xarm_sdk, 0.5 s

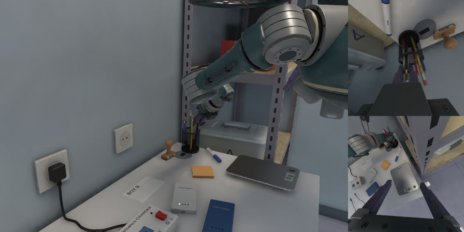R 326 -38 293, 18 38 -90, 37 -88 -30, 80. L 518 258 123, 65 27 -71, -39 92 0, 15. Camera -449 452 434, 96 -10 -28, -10 -99 2
right.set_servo_cartesian([326.3, -37.9, 293.1, -161.7, -17.7, 17.0])
right.set_gripper_position(850)
left.set_servo_cartesian([518.0, 257.8, 122.5, -179.7, 44.9, -157.1])
left.set_gripper_position(158)

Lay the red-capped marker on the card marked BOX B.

left.set_servo_cartesian([517.6, 257.6, 157.5, -179.8, 44.9, -157.1])
left.set_gripper_position(0)
